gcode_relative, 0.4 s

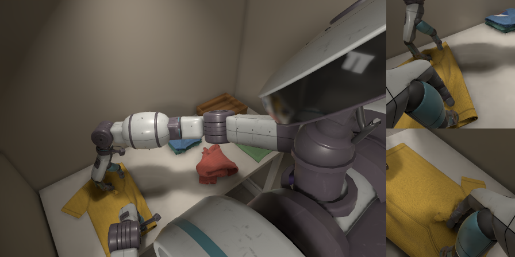R 706 167 817, -1 -33 -94, -7 94 -33, 41, tips 21 27 153, 30 88 155, 6 89 155. L 465 171 806, -1 -25 -97, -100 3 1, 2, tips 21 -42 153, 24 -74 155, 9 -54 93. Base. Camera 1 269 1701, 58 -45 -68, -62 -78 -2

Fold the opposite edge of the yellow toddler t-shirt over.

T1 G91 G1 X-7.8 Y28.3 Z1.0
T2 G91 G1 X-4.1 Y18.8 Z1.6 A0.0 B0.0 C0.0 S2.6
